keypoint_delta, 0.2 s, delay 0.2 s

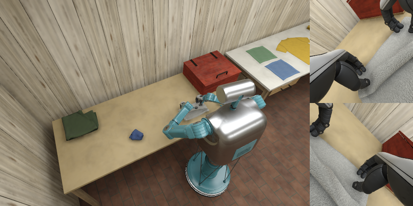R 375 1473 1145, 0 100 1, -43 0 90, 21, tips 16 28 124, 21 65 125, 4 65 125. L 217 1471 1069, 0 100 1, 27 1 -96, 21, tips 15 -28 124, 21 -65 125, 4 -65 125. Base. Camera 2299, -3 78 62, 100 4 0

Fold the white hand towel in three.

R500502500498501504501501496t499501500i500500500m500500500 L500501500498500504501500495t500500500i500500500m500500500 B500500500
